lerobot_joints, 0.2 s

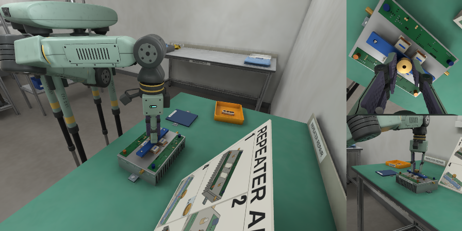R joints 61 115 -84 95 -65 94 167, 724 -84 95, 0 0 -100, 75 -66 0, 26. Torso joints 581. Base. Camera 1020 -356 410, -54 66 -52, 76 64 3
{"j1.pos": 60.9, "j2.pos": 114.9, "j3.pos": -84.0, "j4.pos": 94.5, "j5.pos": -64.7, "j6.pos": 93.8, "j7.pos": 166.8, "grip.pos": 22, "t1.pos": 580.9, "forward.pos": 0.0, "left.pos": 0.0, "turn_left.pos": 0.0}

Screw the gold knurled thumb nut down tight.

{"j1.pos": 60.9, "j2.pos": 114.8, "j3.pos": -83.9, "j4.pos": 94.6, "j5.pos": -64.8, "j6.pos": 93.9, "j7.pos": 166.3, "grip.pos": 32, "t1.pos": 580.9, "forward.pos": -0.1, "left.pos": -0.1, "turn_left.pos": 0.0}
